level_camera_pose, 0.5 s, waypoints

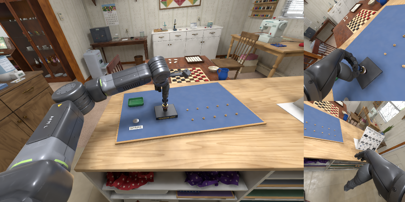R 411 192 66, 0 100 0, 52 0 86, 96, tips 15 -12 123, 21 106 124, 4 106 125, -13 107 122, -28 104 102. L 40 364 516, 1 100 0, -13 0 -99, 18, tips 15 -31 124, 23 -64 125, 6 -64 124, -10 -41 57, -22 -41 52. Base. Head 31 29. Camera 492, -5 60 80, 100 8 0
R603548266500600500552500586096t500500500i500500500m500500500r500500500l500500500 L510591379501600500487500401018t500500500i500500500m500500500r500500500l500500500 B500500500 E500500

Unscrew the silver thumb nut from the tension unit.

R603548267500600500552500586096 L510591379500600500550500414004t500498499i500501500m500501500l500499500 E497499
